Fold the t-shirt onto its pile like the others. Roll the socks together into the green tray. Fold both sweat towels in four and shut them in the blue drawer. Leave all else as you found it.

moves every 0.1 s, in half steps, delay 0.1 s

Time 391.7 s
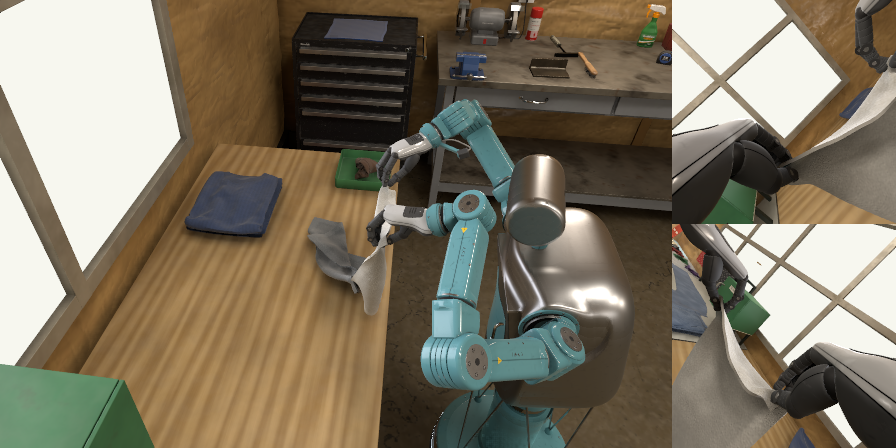C540 R533685512461591485415458467000t517543623i520558626m504554624e599683589 L524685456459591513587543474000t517460624i522445625m505444625e551685380

hold
hold
hold
hold
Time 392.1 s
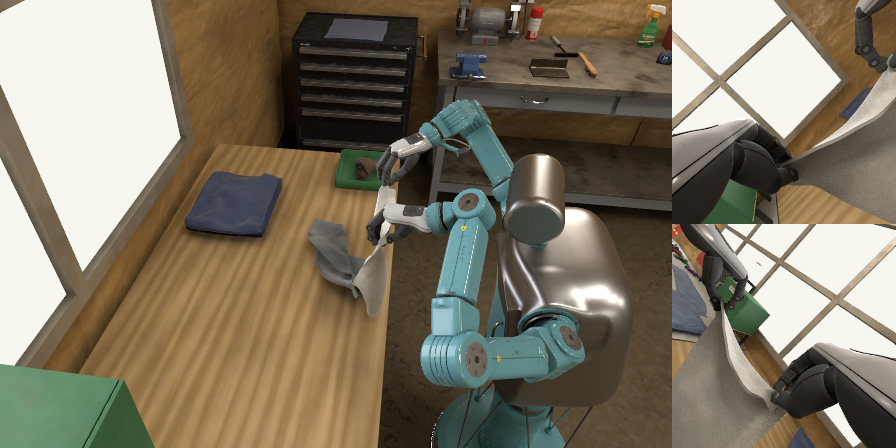C540 R533685513461591485415458467000t517543623i520558626m504554624e599683589 L524685457459591512587542474000t517460624i522445625m505444625e551685381

hold
hold
hold
hold
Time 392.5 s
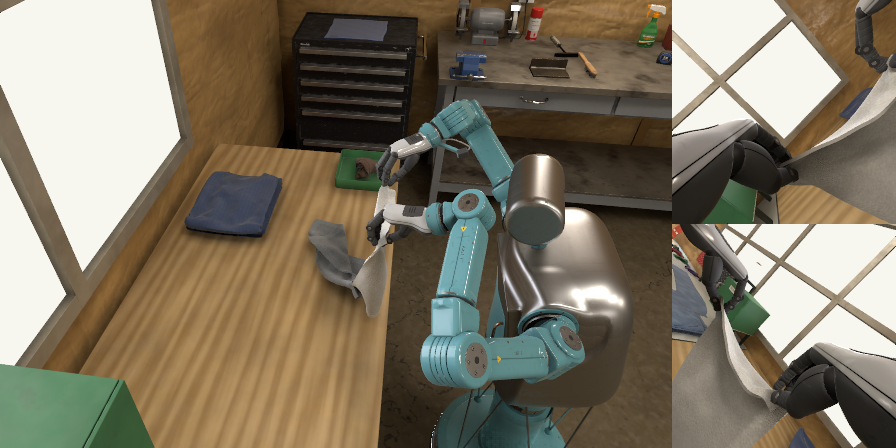C540 R533685513461591485415458467000t517543623i520558626m504554624e599683589 L524685457459591512587542474000t517460624i522445625m505444625e551685381

hold
hold
hold
hold
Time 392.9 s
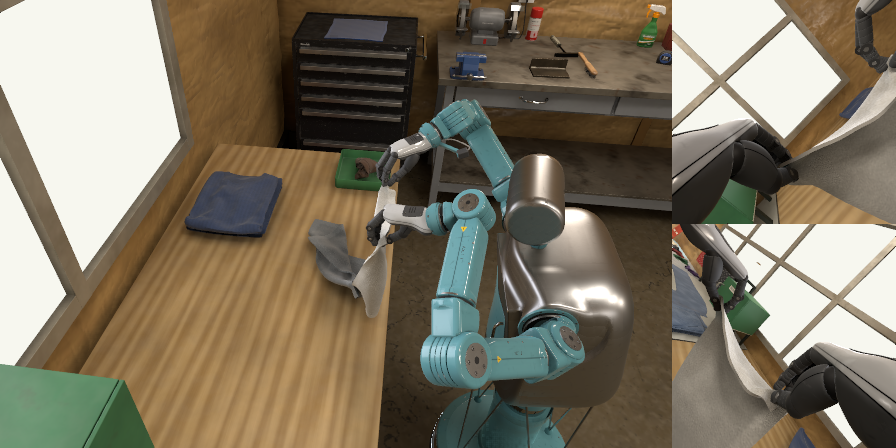C540 R533685513461591485415458467000t517543623i520558626m504554624e599683589 L524685457459591512587542474000t517460624i522445625m505444625e551685381

hold
R500494500 L498494501
R498486501 L498486501
R494474502499500503500 L496474501501500502500
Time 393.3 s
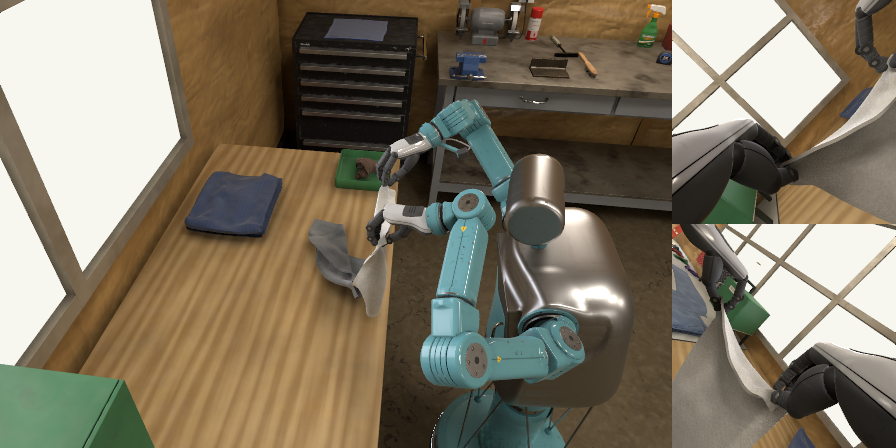C540 R533685513461591485415458467000t517543623i520558626m504554624e599683589 L524685457459591512587542474000t517460624i522445625m505444625e551685381

R492462501 L494464500501500504500
R492452501499500504500 L490452501501500504500
R490446501499500504500 L490446501501500504500
R488444502499500504500 L490444501501500504500
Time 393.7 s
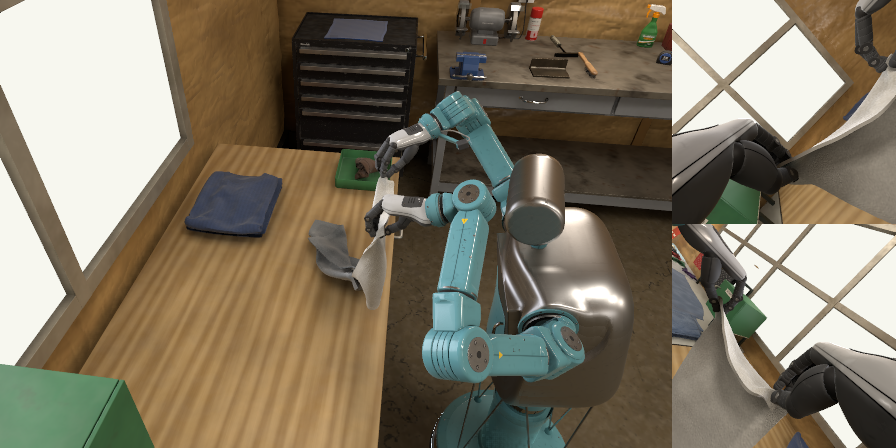C540 R531677513459590484416456467000t517543623i520558626m504554624e598681587 L522678458458590513586544474000t517460624i522445625m505444625e552682383

R488444502497500505500 L487444500502500506500
R490444501e498478482 L488444502502500506500
R491444503499500504500e499476479 L488444502502500506500
R490444501499500504500e497476478 L490442501
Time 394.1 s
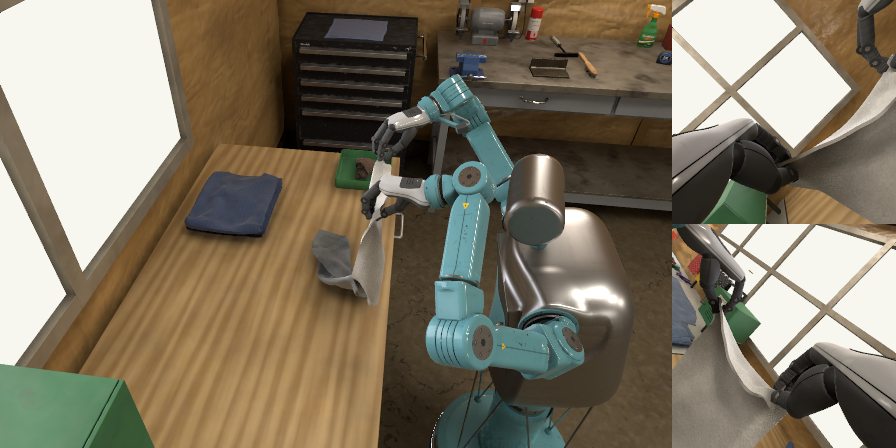C540 R529666513457589483417454468000t517543623i520558626m504554624e597676583 L520666458455588514585547474000t517460624i522445625m505444625e553678386

R488446502497500505500 L490442501501500504500
R488444502497502505500 L488444502502500506500
R489444504499502504500 L488444502502500506500
R488444502499500504500 L488444502502500506500
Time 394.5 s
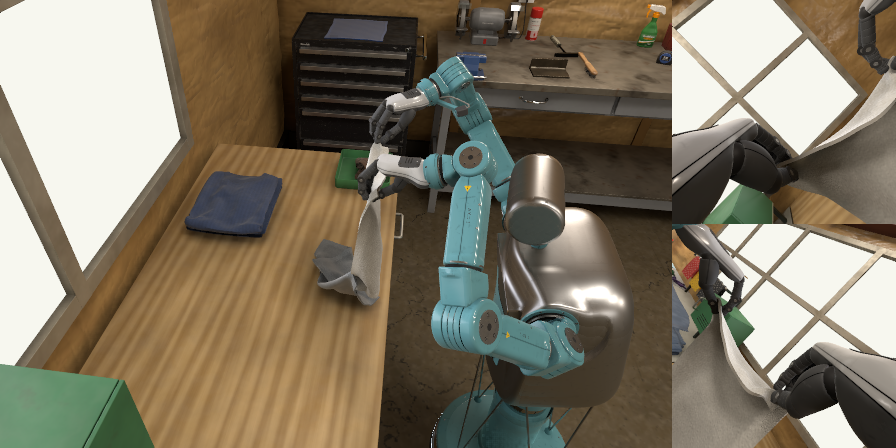C540 R526654514454587482419451469000t517543623i520558626m504554624e596672578 L517654458453587515583549475000t517459624i522445625m505444625e556672390

R490444501497500505500 L490444501
R490450501 L490450501499500504500
R490458501499500504500 L492456501499500504500
R494470500 L494470500501500504500
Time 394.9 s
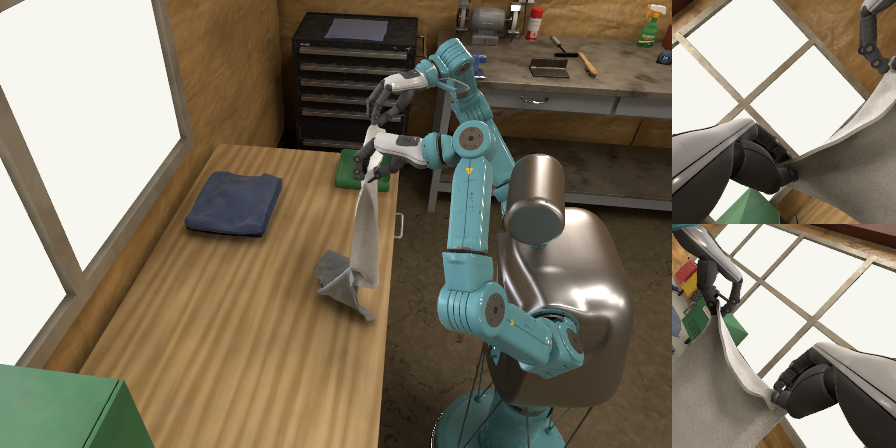C540 R524642514452586481420448470000t517543623i520558626m504554624e594667572 L515642459451586515582552475000t517459624i522445625m505444625e558667396

R496480501 L496482501
L498490501
R500496500
hold
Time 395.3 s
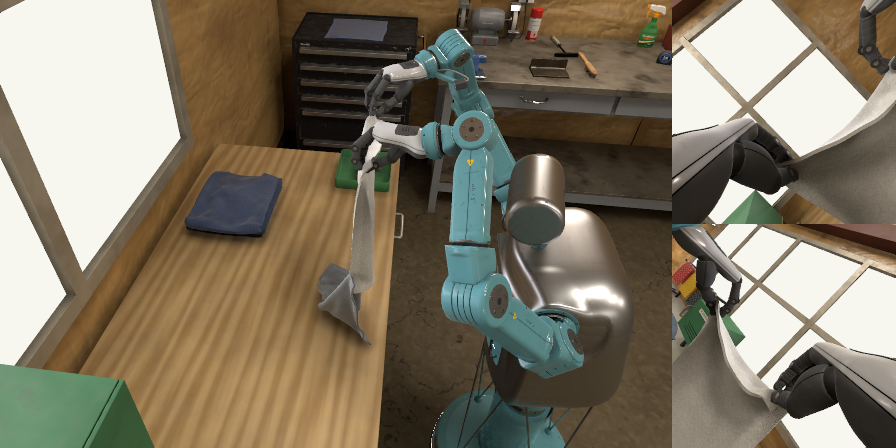C540 R523638514451585481421447469000t517543623i520558626m504554624e593665569 L514638459449585515581553475000t517459624i522445625m505444625e560665398

hold
hold
hold
hold
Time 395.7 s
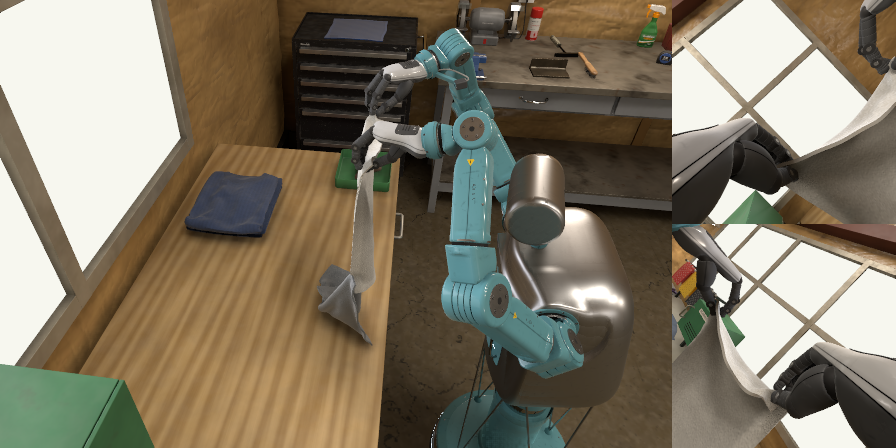C540 R523637514451585481421447469000t517543623i520558626m504554624e593665568 L514638459449585515581553475000t517459624i522445625m505444625e560665398

hold
hold
hold
hold
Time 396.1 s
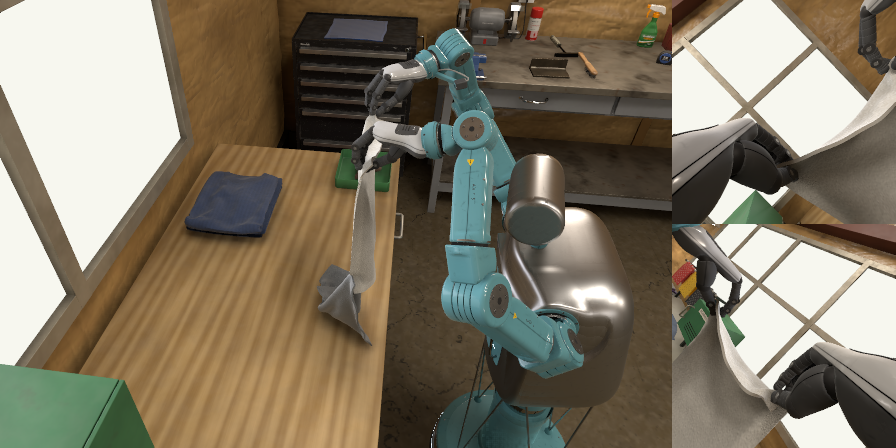C540 R523638514451585481421447469000t517543623i520558626m504554624e593665569 L514638459449585515581553475000t517459624i522445625m505444625e560665398

hold
hold
hold
hold
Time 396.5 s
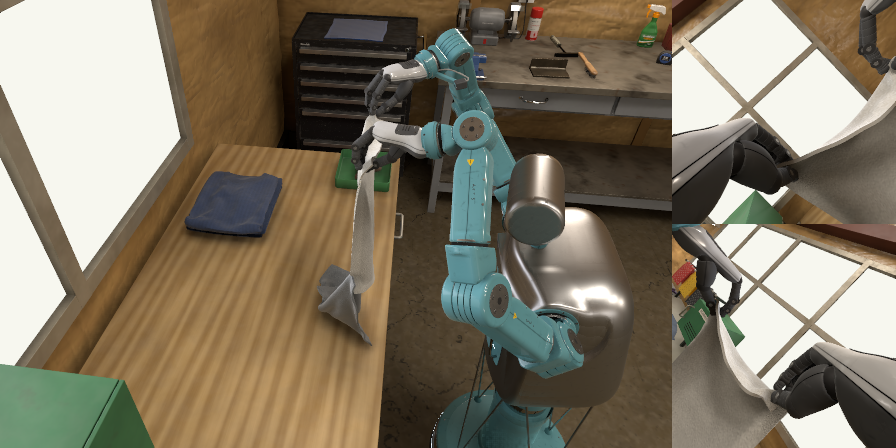C540 R523638514451585481421447469000t517543623i520558626m504554624e593665569 L514638459449585515581553475000t517459624i522445625m505444625e560665398

hold
hold
hold
hold
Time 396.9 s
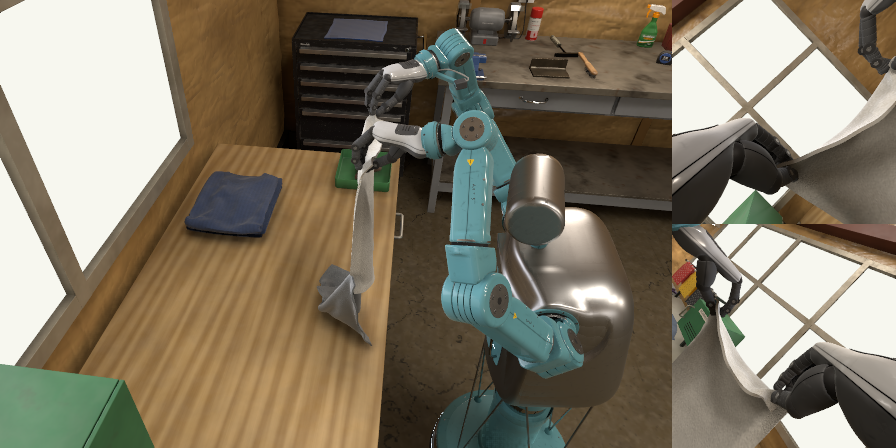C540 R523638514451585481421447469000t517543623i520558626m504554624e593665569 L514638459449585515581553475000t517459624i522445625m505444625e560665398

hold
hold
hold
hold
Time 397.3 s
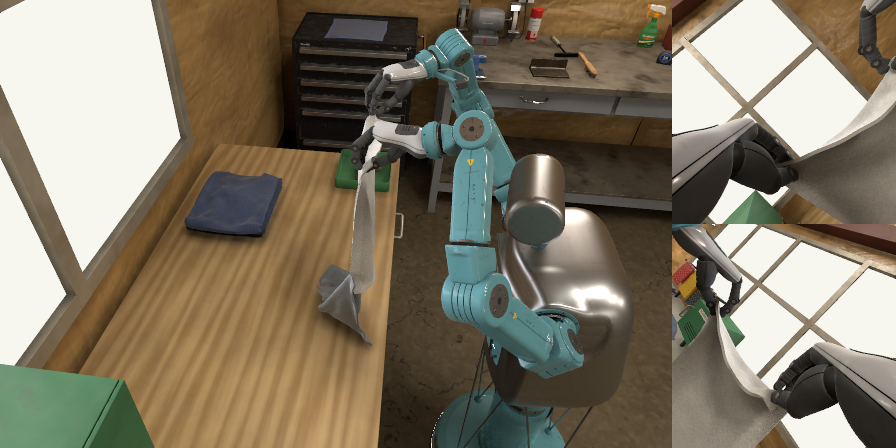C540 R523638514451585481421447469000t517543623i520558626m504554624e593665569 L514638459449585515581553475000t517459624i522445625m505444625e560665398

hold
R499506498
R499514496
R498526494501500497500t502525488i499479491m500493497e504506511
R497534491501498496500t499507498i500490497m500499500
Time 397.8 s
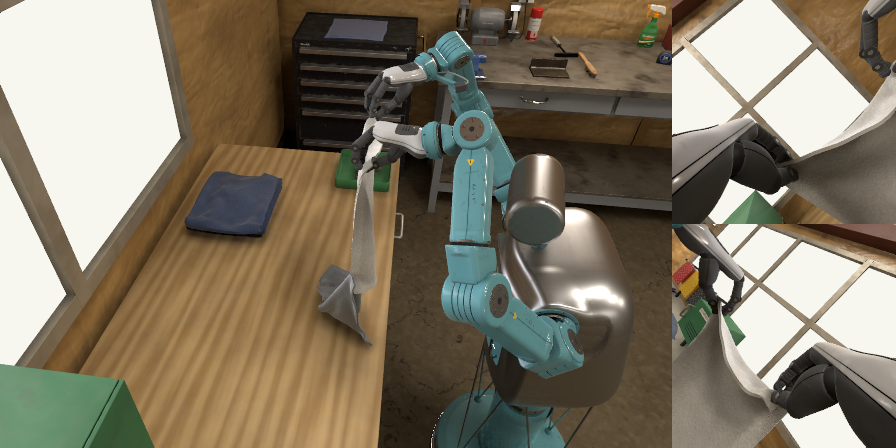C540 R523640514451585481421447469000t517543623i520559626m504554624e593666569 L514638459449585515581553475000t517459624i522445625m505444625e560665398

R496542489501496496500t499494501i502498499m500503501
R496546487503496495500t500492501i504499499m500504501
R494544487503498495500t498490501i502501499m500505500
R494538489503498495500
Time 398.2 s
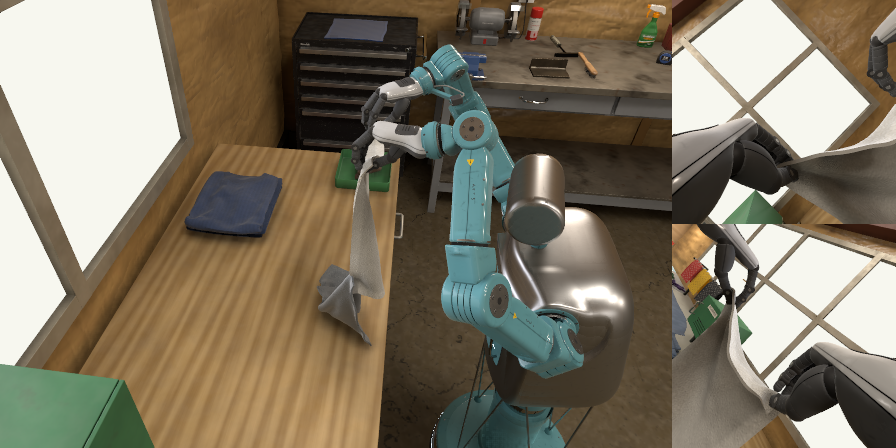C540 R522649511454587482420451467006t516537624i521558625m504558625e593669572 L514638459449585515581553475000t517459624i522445625m505444625e560665398

R495532491503496495500t499495500i501505500m500505500
R496526493501496496500
R496522493501498496500t500496500i500506500m500505500
R496520493501500496500t500497500i499503500m500503500
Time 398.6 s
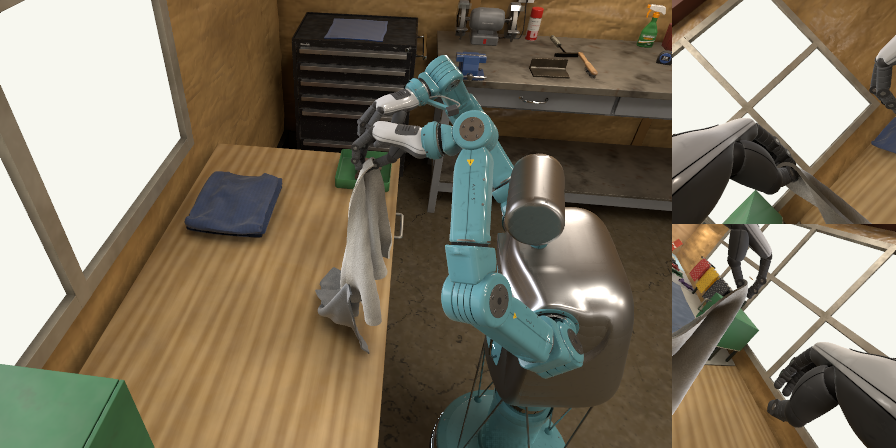C540 R521655509457589481419454465017t515531624i522563625m504563625e591671574 L514638459449585515581553475000t517459624i522445625m505444625e560665398

R496518493503498495500t500494500i499506500m500506500
R494518494t500497500i500503500m500503500
R494518496501498497500t500494500i500506500m500506500e498502501
R495520497501498496500t500497500i500503500m500503500e501502502 Le504496494
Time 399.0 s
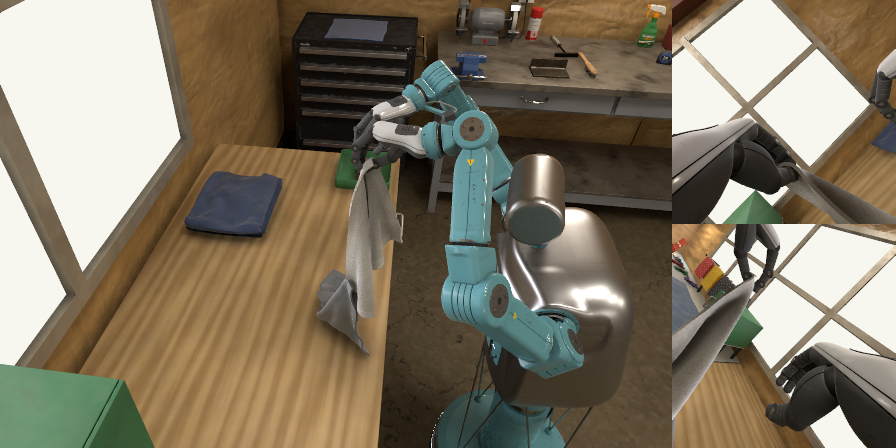C540 R520659508460590482418456463028t515526624i521568625m504568625e589672574 L514638459449585515581553475000t517459624i522445625m505444625e560665398

R494522502503498495500t500496500i500504500m500503500
R492528509503496495500
R494536532503494495500
R496542556504490492500
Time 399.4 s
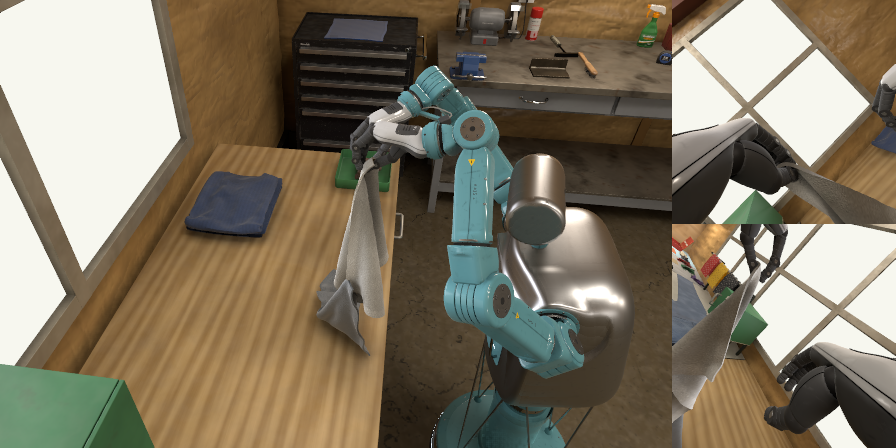C540 R519664509464592483417460461035t515522624i521572625m504572625e589674575 L514638459449585515581553475000t517459624i522445625m505444625e560665397

R497548577504488492500
R496552582504488492500
R493558574506486492500
R489562561508484491500e510536528
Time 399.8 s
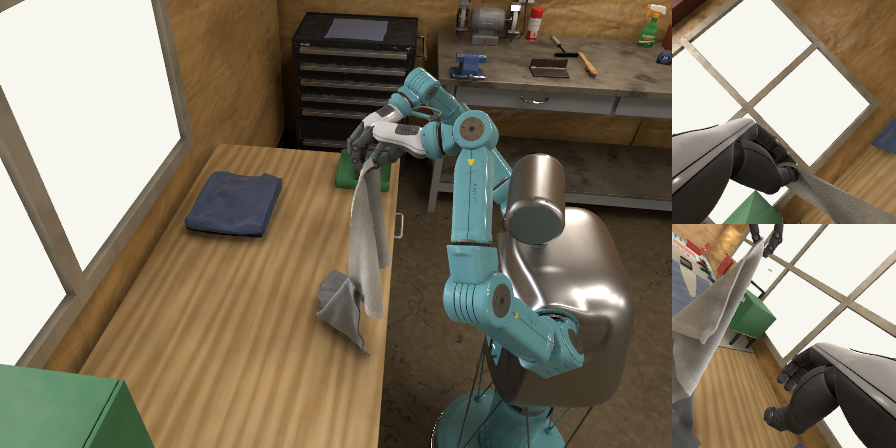C540 R518675525470594482419465453036t515521624i521573625m504572625e591683584 L514638459449585515581553475000t517459624i522445625m505444625e560665397

R483570548507482489500
R479578537507480489500
R474586530508478491500
R472594529509474490500
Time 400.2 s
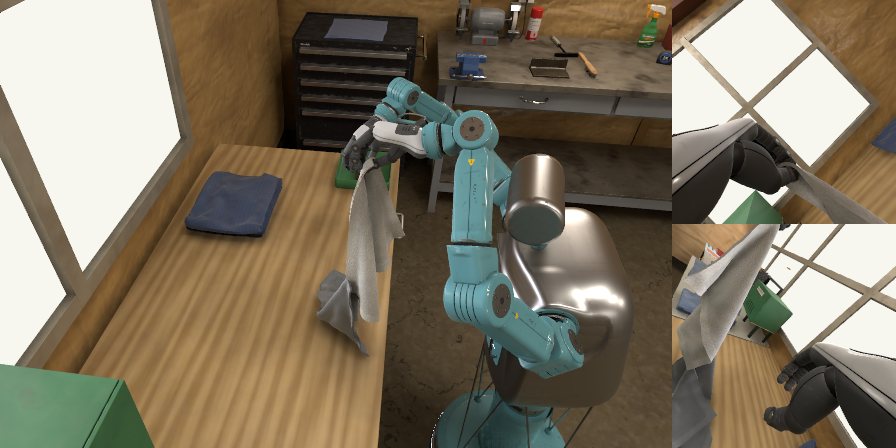C540 R515690534479596484424473440036t515521624i521573625m504572625e591691589 L514638459449585515581553475000t517459624i522445625m505444625e560665398

R471600527509472490500
R470602523509472490500e476536498
R468604519510472492500
R470602517510472492500
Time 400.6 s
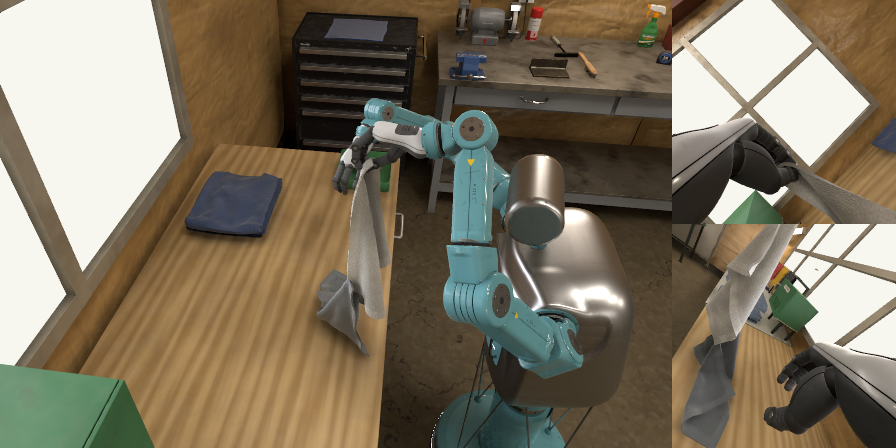C540 R509711540489598487436483425036t515521624i521573625m504572625e587701589 L514638459449585515581553475000t517459624i522445625m505444625e560665398

R475598513510474492500
R478594510509476495500
R480590505508478497500e478530486
R484584501508482497500
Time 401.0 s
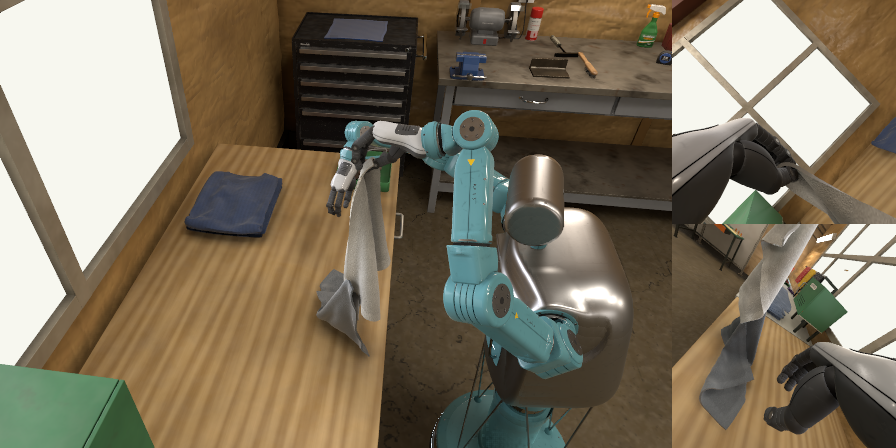C540 R504732543495600492451490413036t515521624i521573625m504572625e581709586 L514638459449585515581553475000t517459624i522445625m505444625e561665398

R486580496508484497500
R485580494506484498500
R487578492506484498500
R488574489506484498500
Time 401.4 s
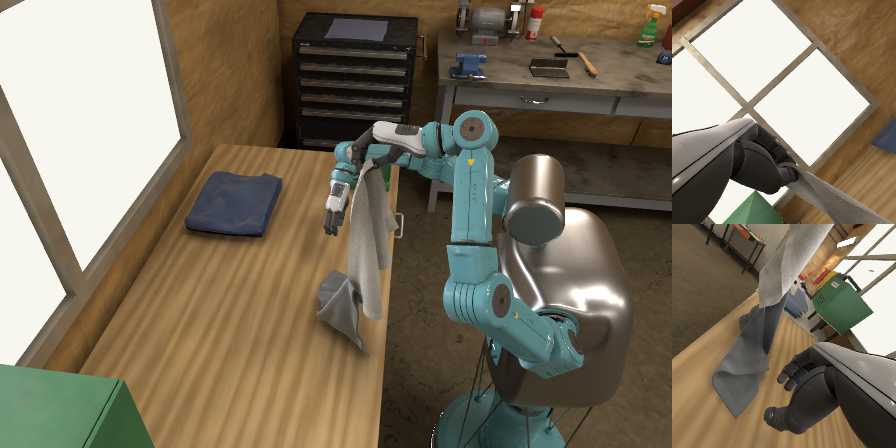C540 R501749542498600496462495408036t515521624i521573625m504572625e576715583 L514638459449585515581553475000t517459624i522445625m505444625e560665398

R489572487506486498500
R488570483504488499500e480522477
R490564482504490499500
R492552484503492501500
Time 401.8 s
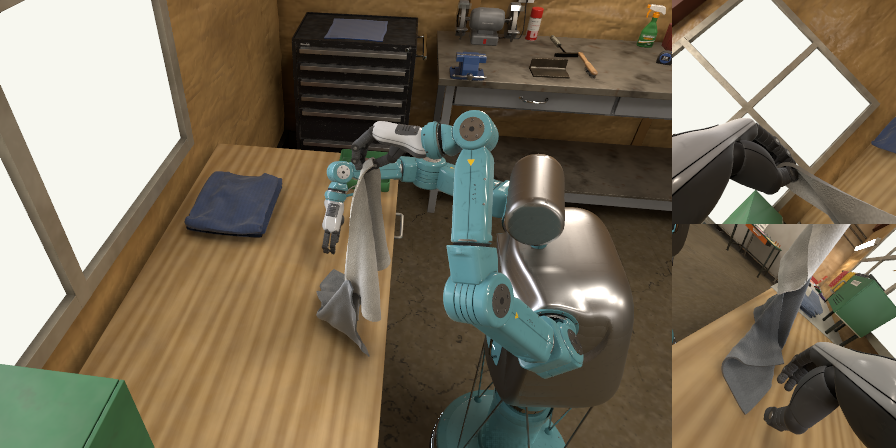C540 R499764539500600499472499404036t515521624i521573625m504572625e572721578 L514638459449585515581553475000t517459624i522445625m505444625e560665398

R497536486502494499500
R499522492500496500500
hold
hold
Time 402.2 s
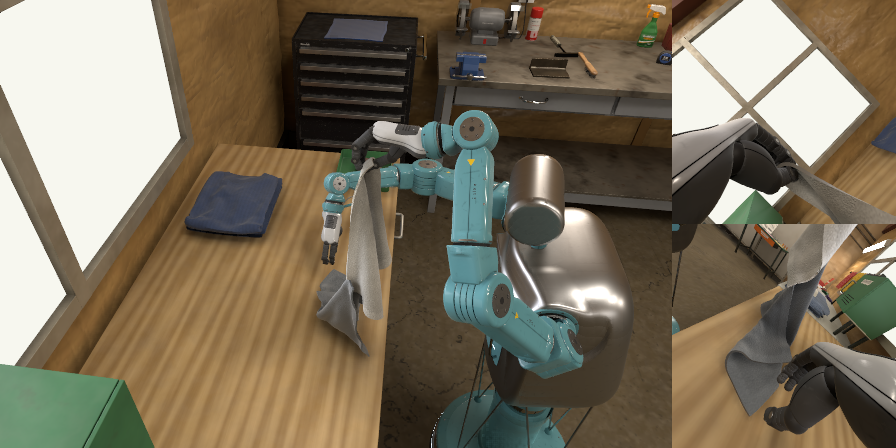C540 R498772537500600500476500403036t515521624i521573625m504572625e570725575 L514638459449585515581553475000t517459624i522445625m505444625e560665398

hold
hold
R500500500
hold
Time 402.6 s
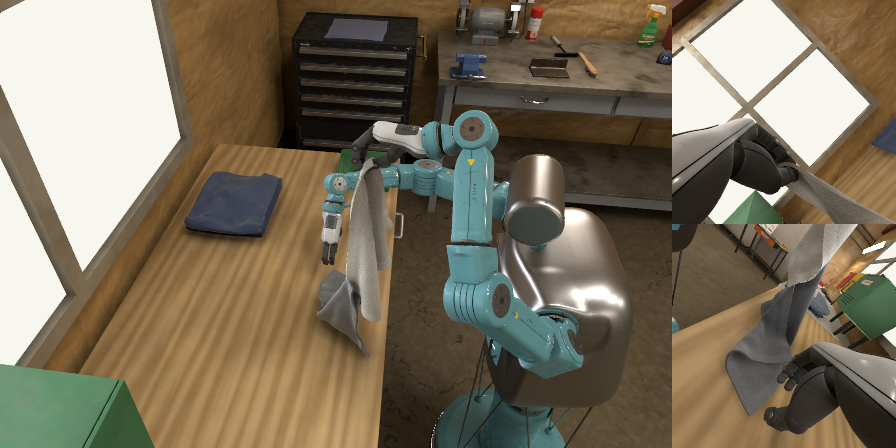C540 R498771537500600499476499403036t515521624i521573625m504572625e570725576 L514638459449585515581553475000t517459624i522445625m505444625e560665398

hold
hold
hold
hold
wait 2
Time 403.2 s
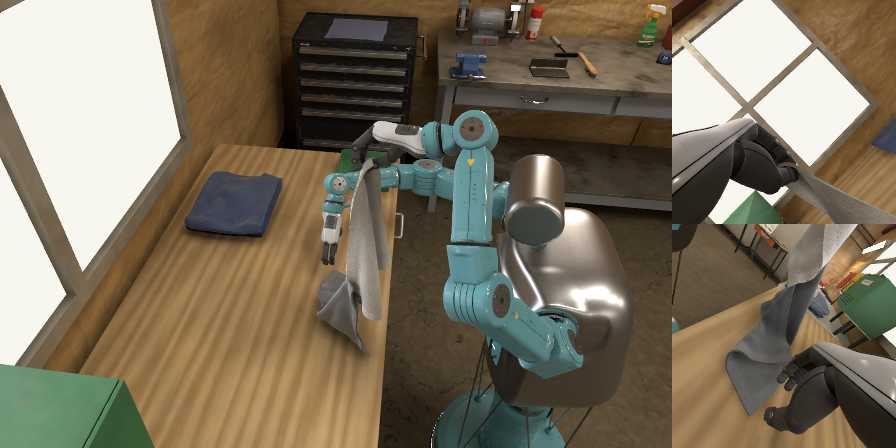C540 R498771537500600499476499403036t515521624i521573625m504572625e570725576 L514638459449585515581553475000t517459624i522445625m505444625e560665398

hold
hold
hold
hold
hold
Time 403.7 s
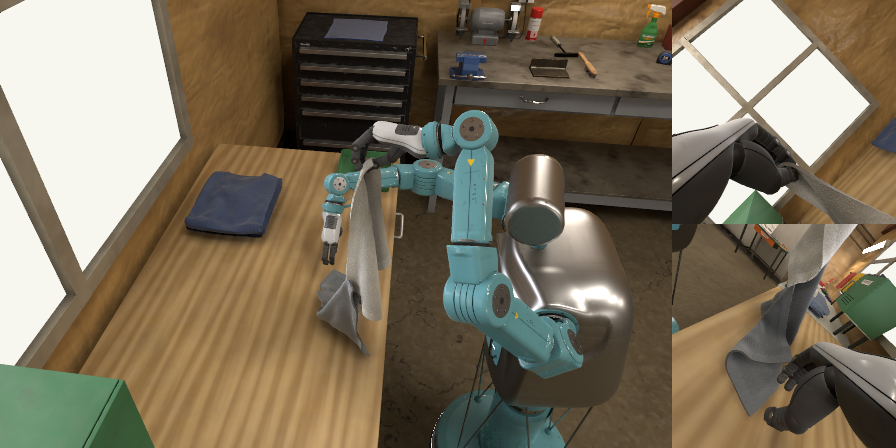C540 R498771537500600499476499403036t515521624i521573625m504572625e570725576 L514638459449585515581553475000t517459624i522445625m505444625e560665398

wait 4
R501504496500496500500m500501500
R502508489500492500500t501497500i500502500m500503500
R506516481502484499500
R509524476502480499500t500497500i500503500m500503500
R508530474500478500500t500498500
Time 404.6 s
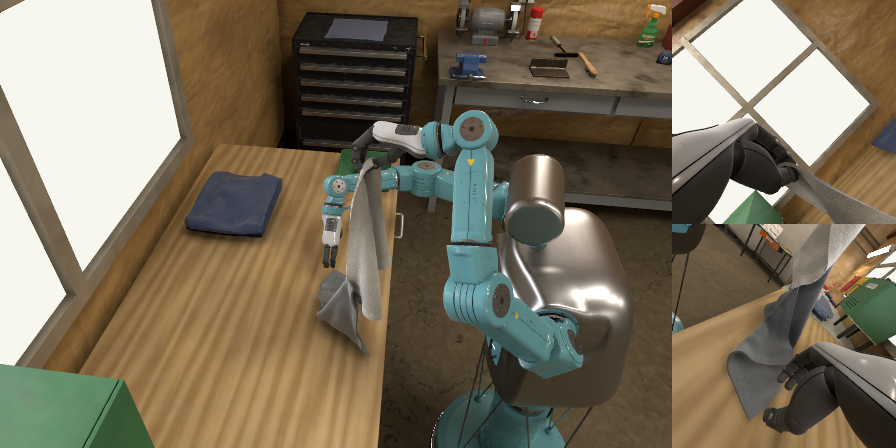C540 R498773535500600500481500402040t515520624i521574625m504574625e569726574 L514638459449585515581553475000t517459624i522445625m505444625e560665398

R507534477500482500500
R504532486500488500500
R503532495
R500526500
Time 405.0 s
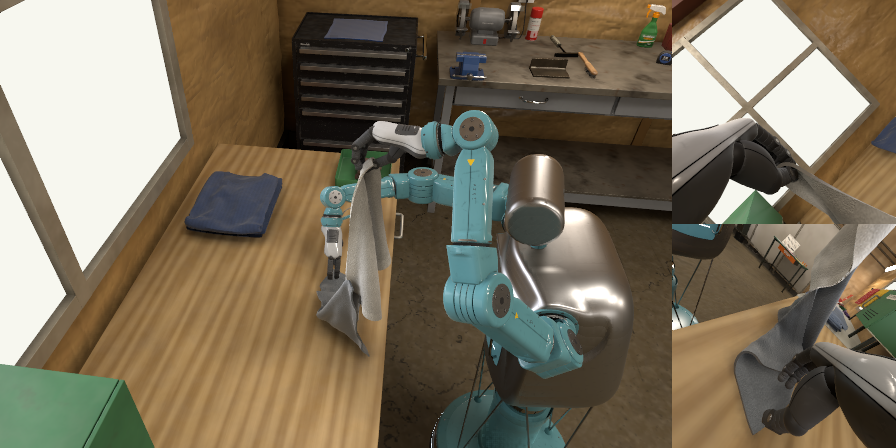C540 R500780530500600500494500400043t515518624i521576625m504576625e566729570 L514638459449585515581553475000t517459624i522445625m505444625e560665398

R500522500
R500516500
R500510500
hold
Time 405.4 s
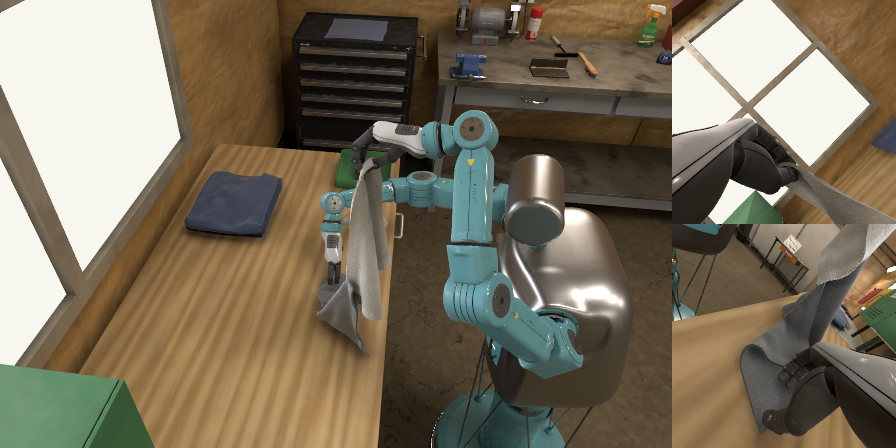C540 R500785530500600500495500400043t515518624i521576625m504576625e566732569 L514638459449585515581553475000t517459624i522445625m505444625e560665398

hold
R500500500
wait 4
R500504500
R500508500
R500510500
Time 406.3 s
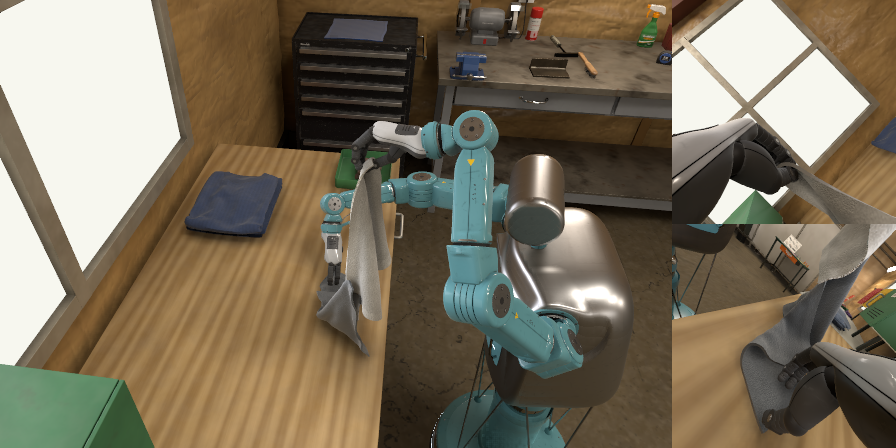C540 R500785530500600500495500400043t515518624i521576625m504576625e566732569 L514638459449585515581553475000t517459624i522445625m505444625e560665398

R500508500
R500508500
R500508500i500500501
R500508500m501501501
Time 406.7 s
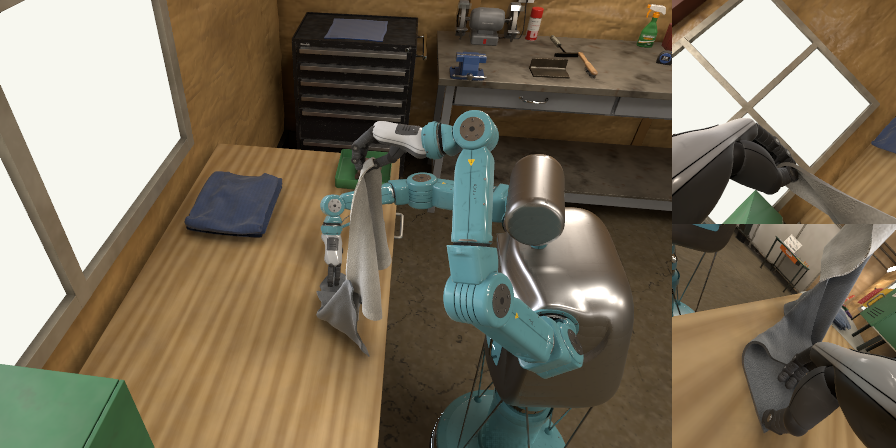C540 R500787530500600500495500400043t515518624i521576625m504576625e566733569 L514638459449585515581553475000t517459624i522445625m505444625e560665398

Rt500501500m501500500
R501510502t501510499i500495499m500497500
Rt501518497i499489498m500494499
R501508502t501519497i499489498m500494499
Rt501516496i500489498m500493499
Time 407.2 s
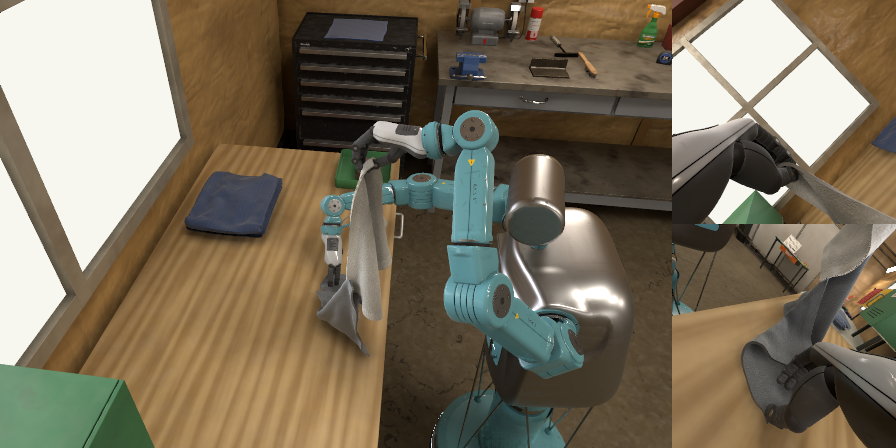C540 R500787530500600500495500400027t516529623i521569624m504572624e566733569 L514638459449585515581553475000t517459624i522445625m505444625e560665398

R501508502t500507499i500494499
Rt500499501i500498500
R501508502t499494502i500501501m500499501 L500500500
Rt499494502
R501510502t499494502i500502501
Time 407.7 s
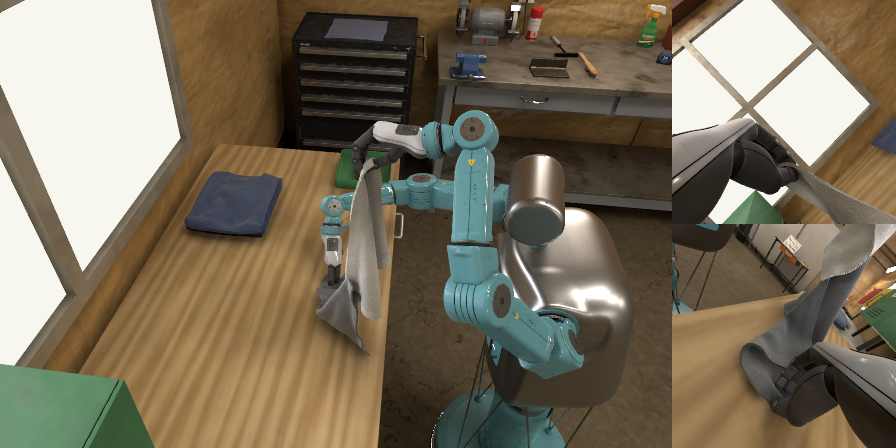C540 R500787530500600499495499400013t516537621i521563624m504567624e566733569 L514638459449585515581553475000t517459624i522445625m505444625e560665398

hold
Rt500494502i500504501m500501501
R501510504502500499500t500491502i500507501m500504501
Rt500490501i500508501
